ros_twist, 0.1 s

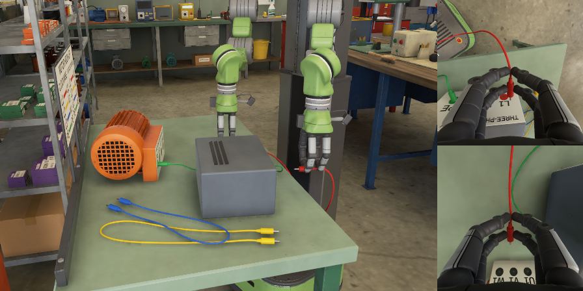R 377 83 88, 2 -1 -100, 55 84 0, 0, tips 18 -5 147, 18 10 147, -18 11 146, -18 -12 146. L 367 449 116, 8 7 -99, 50 86 10, 0, tips 18 8 147, 18 -8 147, -18 -11 146, -18 13 146. Base. Camera 1114 1090 558, -53 -76 -37, -82 58 -1

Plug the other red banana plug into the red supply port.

right_twist: {linear: {x: 0.200, y: -0.126, z: -0.016}, angular: {x: 0.00, y: 0.00, z: 0.00}}
right_gripper: {position: 0.000}
right_thumb: {thumb_x: 0.000, thumb_y: 0.000, thumb_z: 0.000}
right_index: {index_x: 0.000, index_y: 0.000, index_z: 0.000}
right_middle: {middle_x: 0.000, middle_y: 0.000, middle_z: 0.000}
right_ring: {ring_x: 0.000, ring_y: 0.000, ring_z: 0.000}
left_twist: {linear: {x: 0.031, y: -0.062, z: -0.168}, angular: {x: -0.16, y: 0.22, z: -0.05}}
left_gripper: {position: 0.000}
left_thumb: {thumb_x: 0.000, thumb_y: 0.000, thumb_z: 0.000}
left_index: {index_x: 0.000, index_y: 0.000, index_z: 0.000}
left_middle: {middle_x: 0.000, middle_y: 0.000, middle_z: 0.000}
left_ring: {ring_x: 0.000, ring_y: 0.000, ring_z: 0.000}
cmd_vel: {linear: {x: 0.000, y: 0.000}, angular: {z: 0.00}}
